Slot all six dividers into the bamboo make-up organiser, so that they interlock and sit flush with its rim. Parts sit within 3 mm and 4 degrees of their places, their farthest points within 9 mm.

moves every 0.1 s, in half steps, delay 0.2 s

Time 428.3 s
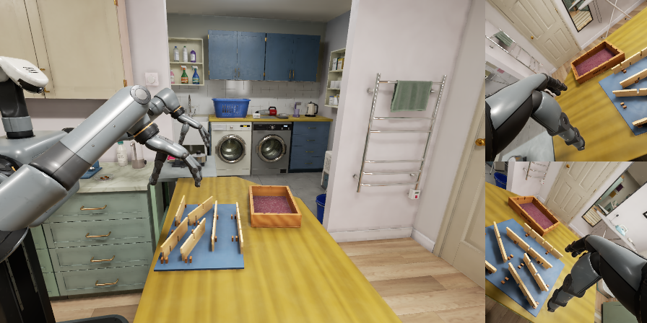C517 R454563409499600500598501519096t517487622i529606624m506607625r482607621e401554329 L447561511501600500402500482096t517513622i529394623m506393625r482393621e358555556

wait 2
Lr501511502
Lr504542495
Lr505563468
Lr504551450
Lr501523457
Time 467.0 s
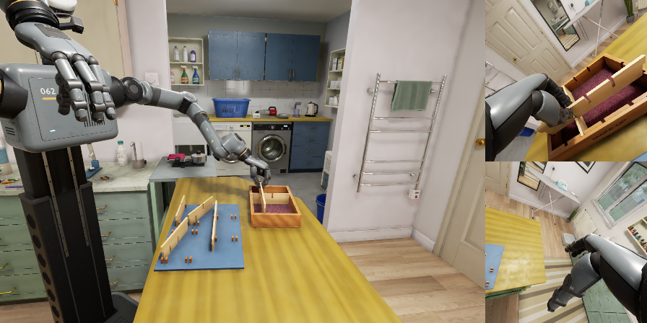C517 R431511355500600501587501451096t517487622i529606623m506607625r482607621e340502328 L522600492511599496401511502000t516462623i524446625m506446624r486457557e432520553

L501506502499500503500
L501510502
L501516502
L501522502
L500524500
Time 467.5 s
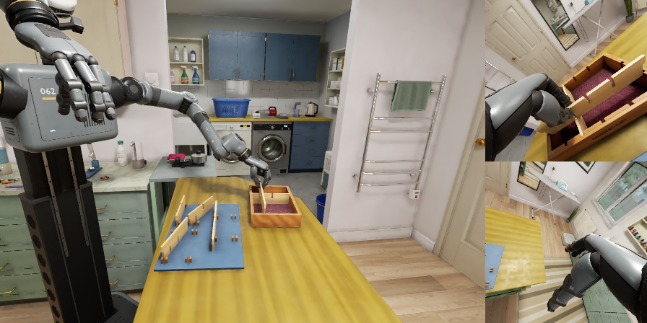C517 R431511355500600501587501451096t517487622i529606623m506607625r482607621e340502328 L522601492510599495401510502000t517462623i524446625m506446624r486457557e432520553

L499524498503500501500
L499520498
L500516500
hold
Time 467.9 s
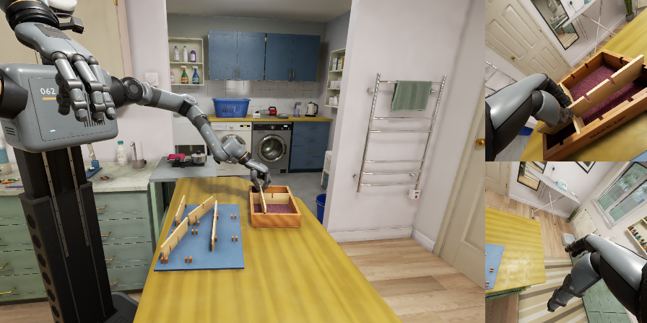C517 R431511356500600501587501451096t517487622i529606623m506607625r482607621e340502328 L522605492510599496401510502000t517462623i524446625m506446624r486457557e432523552

hold
hold
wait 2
L500502500498500501500
L501500502496500500500
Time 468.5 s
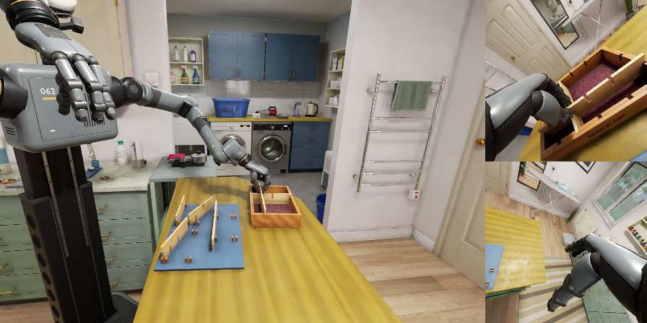C517 R431511356500600501587501451096t517487622i529606623m506607625r482607621e340502328 L522606492510599497401510502000t517462623i524446625m506446624r486457557e432525552

L499500503
L499500503498502501500
hold
L500500500500502500500
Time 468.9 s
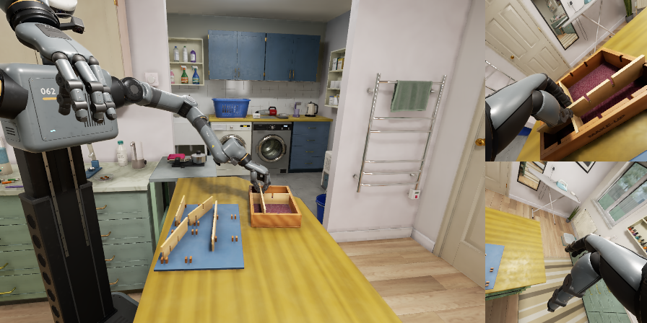C517 R431511356500600501587501451096t517487622i529606623m506607625r482607621e340502328 L522606492510599495401510503000t517462623i524446625m506446624r486457557e432524552

hold
hold
hold
L499504498503500501500
L500508496504500500500
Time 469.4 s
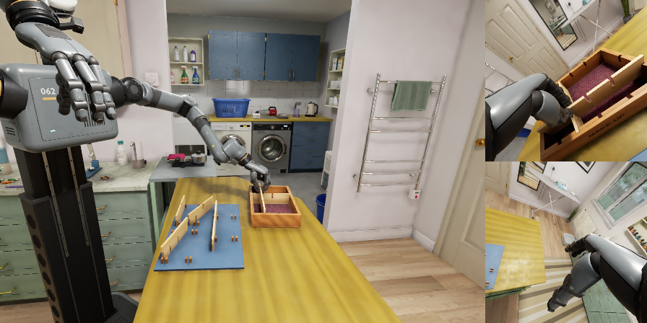C517 R431511355500600501587501451096t517487622i529606623m506607625r482607621e340502328 L522606492510599494401510504000t517462623i524446625m506446624r486457557e432524553

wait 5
L500504500t502484494i499510496m500507496
L500500500t500501500i500501500m500501500
Li500499500m500499500
L500498500t500501500i500498500m500499500
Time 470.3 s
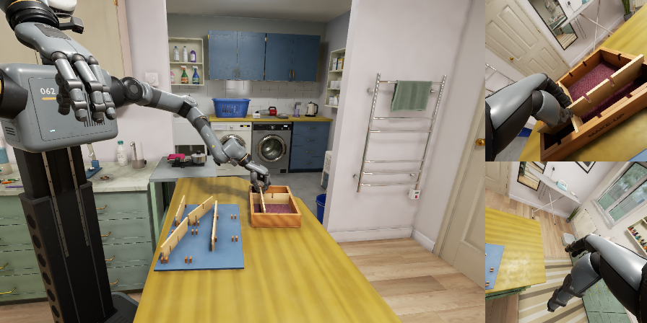C517 R431511356500600501587501451096t517487622i529606623m506607625r482607621e340502328 L522606492510599496401510504000t517462623i524445625m506446624r486457557e432525552

L500488500t500501500i500498500m500498500
L500476500t500502500i500498500m500497500
L497472499501500502500t500506500i501494500m500494500r500501504
L493476498500498506500t501505500i501495499r500501505
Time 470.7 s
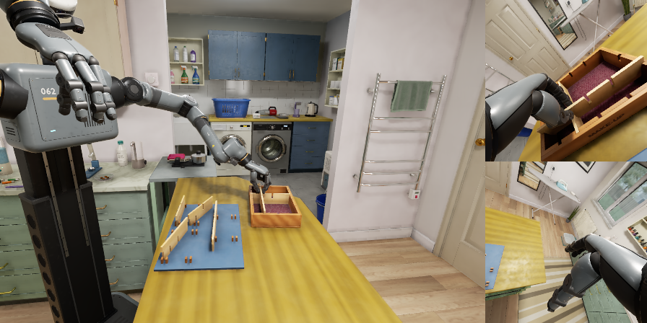C517 R431511356500600501587501451096t517487622i529606623m506607625r482607621e340502328 L522606492510599496401510504005t516465623i524443625m506444625r486457557e432524552

L489486500501496514500t500502500r500501505
L485496500504494520500r500501505
L487508501504496516500r500501504
L491518499502498510500r500501504
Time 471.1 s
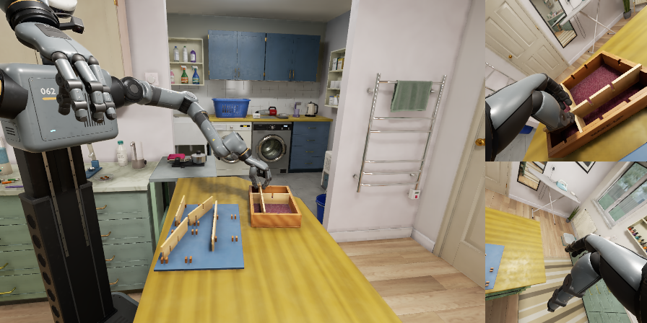C517 R431511356500600501587501451096t517487622i529606623m506607625r482607621e340502328 L520601492504600497400505503015t517469623i525438624m506438625r487458561e433519553

L496524500
L498526501
L498526501
L498524501e504508494
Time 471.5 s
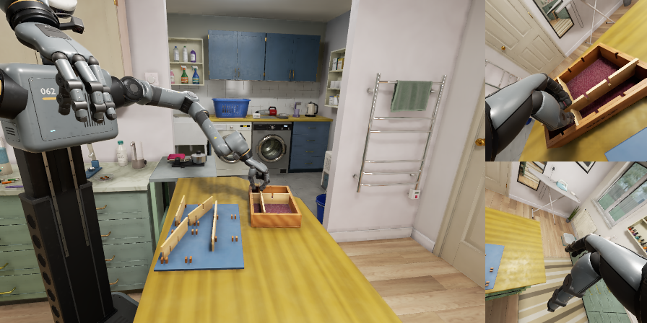C517 R431511355500600501587501451096t517487622i529606623m506607625r482607621e340502328 L518603491496600499400496501014t516469623i525438624m506439624r487460566e434520551

Lm500499501
Li500500501
Li500499501
hold
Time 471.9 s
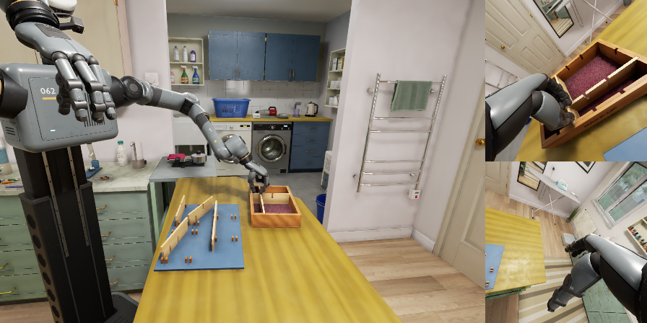C517 R431511356500600501587501451096t517487622i529606623m506607625r482607621e340501328 L518607491497600499400497500014t516469623i525438624m506438624r487460567e435521551

Lm500499500
hold
Li500498501
hold
L499506503
L498490501
L499470498500500500500
L489446489499502498500
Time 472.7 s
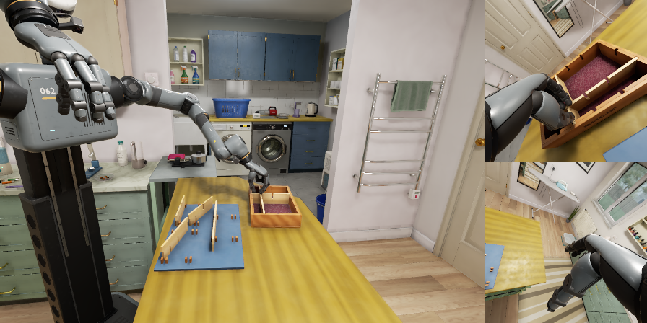C517 R431511355500600501587501451096t517487622i529606623m506607625r482607621e340501328 L518606492497600498400497500014t516469623i525438625m506437625r487460567e435521551

L469438480499506498500i500501499
L437454460500514496500
L411476443500520496500
L394494432500522496500
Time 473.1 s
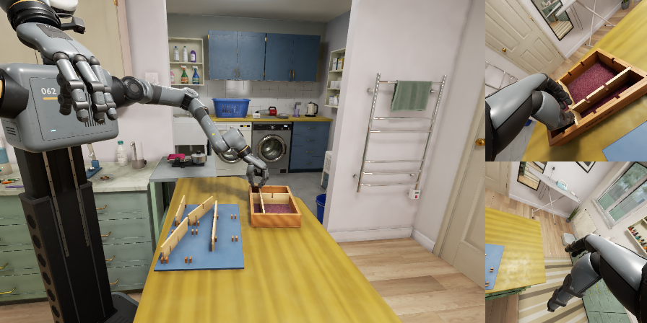C517 R432511356499600501587501451096t517487622i529606623m506607625r482607621e340501328 L514596488498600498400498504015t516469623i525437625m506437625r487460567e433512554

L392500428500522494500
L391502429500522494500e491512506
L391500429500522494500e496518501
L391500429498524494500
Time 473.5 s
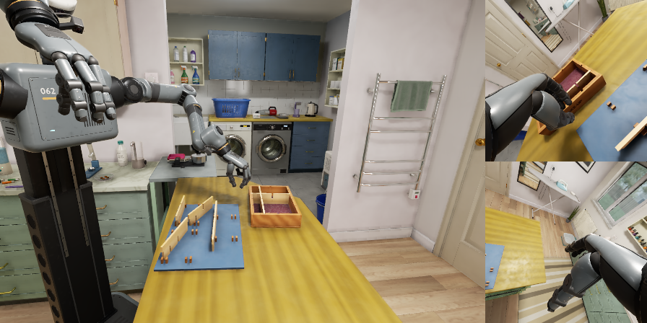C517 R431511355500600501587501451096t517487622i529606623m506607625r482607621e340501329 L494594476502600499402502518015t516469623i525438624m506437625r487460567e430512556

L391502431499524496500
L398510437499522496500
L414516446499518496500
L445522464499512498500
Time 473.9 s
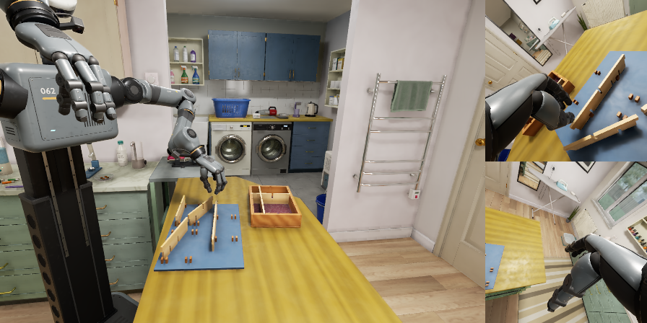C517 R431511355500600501587501451096t517487622i529606623m506607625r482607621e340501328 L470594461507600497406507534015t516469623i525438624m506437625r487460567e429519556

L474526482
L489520494500502500500
L497508499
hold
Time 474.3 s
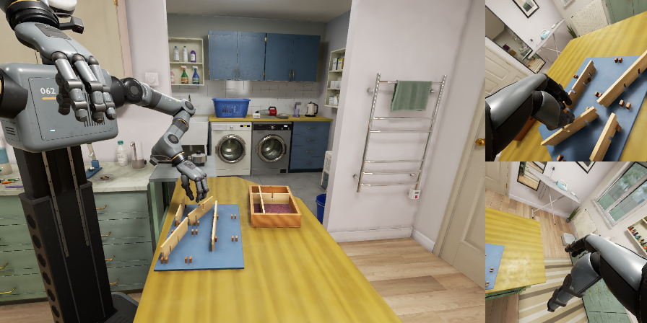C517 R431511355500600501587501451096t517487622i529606623m506607625r482607621e340501328 L457598453509600496410510543015t516469623i525438624m506437625r487460567e427530554

hold
hold
L501510502
L500520504498500501500
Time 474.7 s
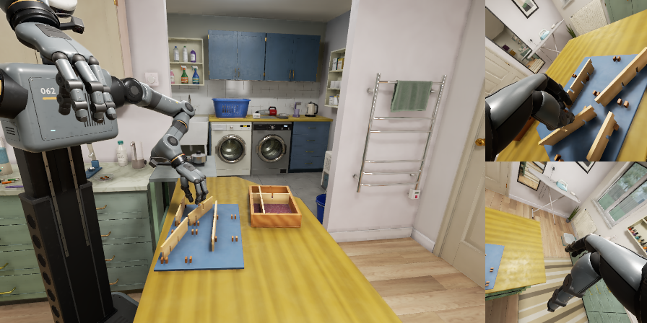C517 R431511356500600501587501451096t517487622i529606623m506607625r482607621e340501328 L457599452509600496410510543015t516469623i525438624m506437625r487460567e427531553

L500534504
L501542502e497516497
L500536500
L500526500
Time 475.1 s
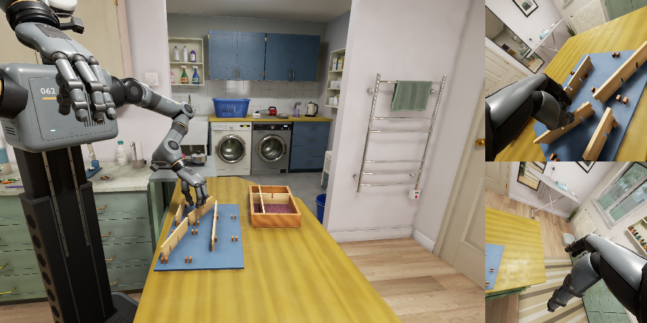C517 R431511356500600501587501451096t517487622i529606623m506607625r482607621e340501328 L457604453508600495410509543015t516469623i525438624m506437625r487460567e426533554

L500514500
hold
hold
Lt500498500i500502500m500503500
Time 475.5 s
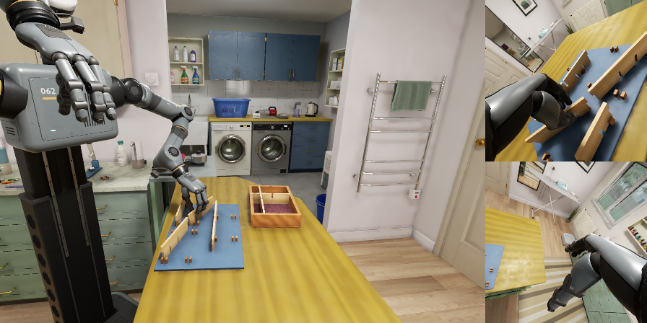C517 R431511355500600501587501451096t517487622i529606623m506607625r482607621e340501328 L457609453508600495410510543015t516469623i525438624m506437625r487460567e426535552

Lt500496500i500504500m500505500
Li500505500m500505500
Lt500496500i500505500m500505500
Lt500496500i500505500m500505500
Lt500496500i500505500m500506500
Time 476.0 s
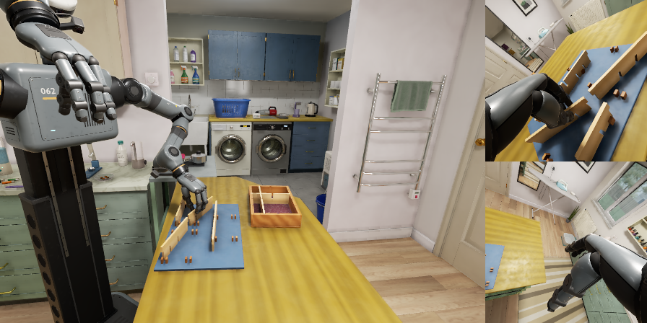C517 R431511355500600501587501451096t517487622i529606623m506607625r482607621e340501328 L457609453508600495410510543007t516465623i524442625m506442625r487460567e426535552

Lt501495499i500503499m500503499
Lt502483493i499508496m500507495r500500498
Lt504472487i499512494m500512492r500500497
Lt504470485i499515493m500514492
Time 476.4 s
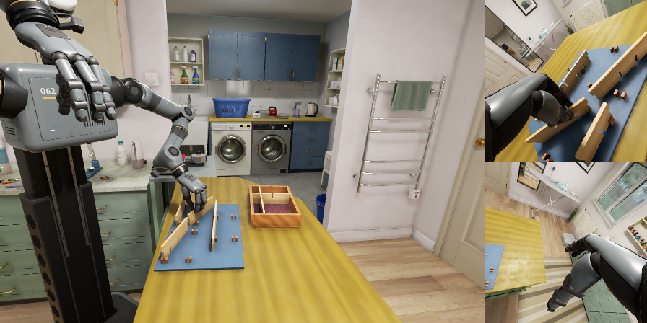C517 R431511356500600501587501451096t517487622i529606623m506607625r482607621e340501328 L457609453508600495410510543002t516464624i524445625m506446625r487460567e426535552

Li499516493r500500497
Lr500500497
Lm500515492r500500497
Lr500500497
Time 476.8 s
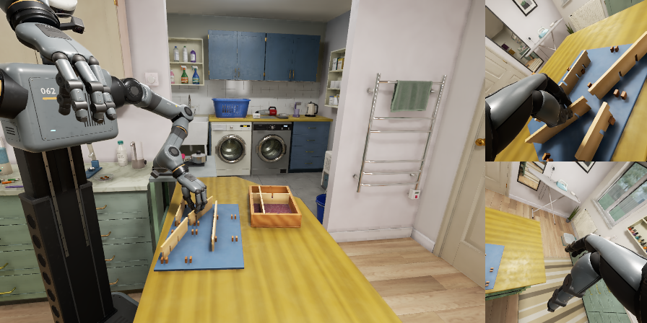C517 R431511356500600501587501451096t517487622i529606623m506607625r482607621e340501328 L457609453508600495410510543000t516461623i524445624m506445624r487460563e426535552

L498498501
L500484500r500499497
L500468500
L500446500
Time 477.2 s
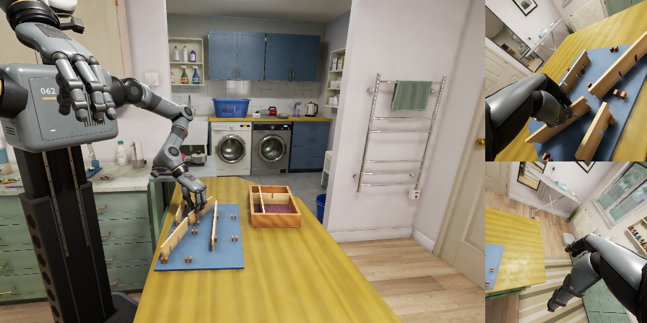C517 R431511356500600501587501451096t517487622i529606623m506607625r482607621e340501328 L457608453508600495410510543000t516461623i524445624m506445624r487459559e426535553

L502430499t505472487r500499499
L510426498500504500500
L525432497500508500500e519440505
L559452492500516500500e523440499
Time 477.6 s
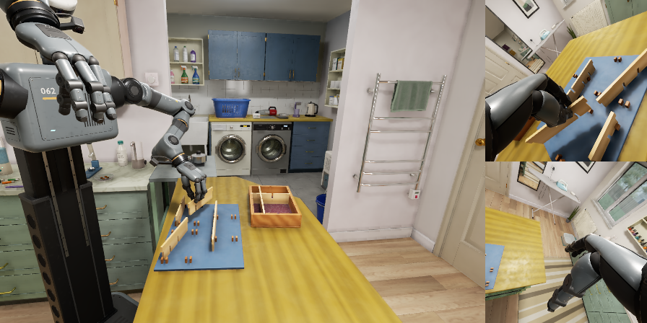C517 R431511356500600501587501451096t517487622i529606623m506607625r482607621e340501328 L458596453508600495410510543000t516461623i524445624m506446624r487458557e427529554

L594472489500524500500e524448495
L618488488500530500500e525464488
L629496488500532500500e532480477
L630498488500534500500e537490468
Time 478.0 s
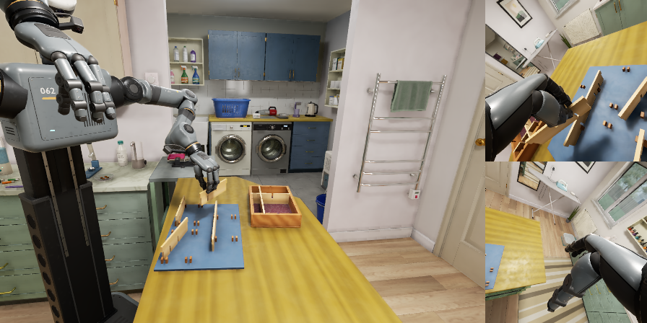C517 R431511356500600501587501451096t517487622i529606623m506607625r482607621e340501328 L472588451508600494417510555000t516461623i524445624m506446624r487458557e432518554

L627498491500534500500e541488462
L607498505498532501500e536476466
L589500519499530498500
L579500527499530498500
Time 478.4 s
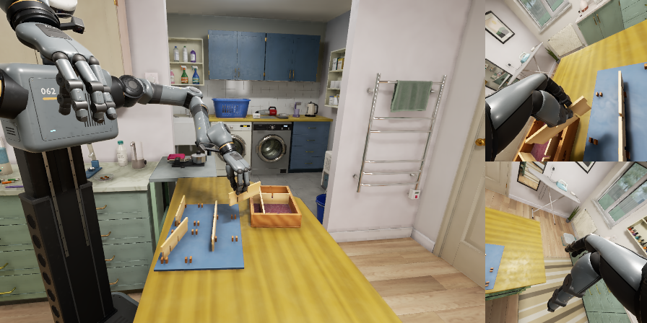C517 R431511356500600500587501451096t517487622i529606623m506607625r482607621e340501328 L499587449505600493434509574000t516461623i524445624m506446624r487458557e440514548

L564500542500530500500e518482480
L550498556500530500500e504496494
L538500565500532500500e498516501
L530500581500534500500e495526504
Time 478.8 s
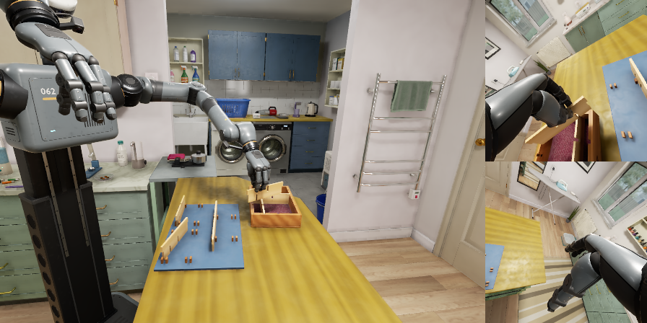C517 R431511355500600501587501451096t517487622i529606623m506607625r482607621e340502329 L515587456504600492452509587000t516461623i524445624m506446624r487458557e445508542

L516500606500538500500
L508498624500540500500
L502500630500540500500
L500508620500538500500
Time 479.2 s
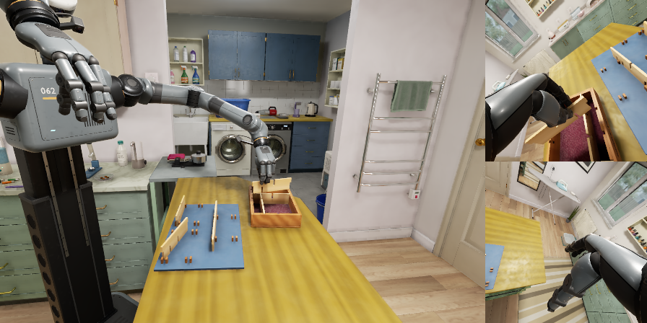C517 R432511355500600501587501451096t517487622i529606623m506607625r482607621e340501329 L521587476502600490476510596000t516461623i524445624m506446624r487458557e444512543

L499522601503532501500
L499532574503522501500
L499536537503512501500
L498528511
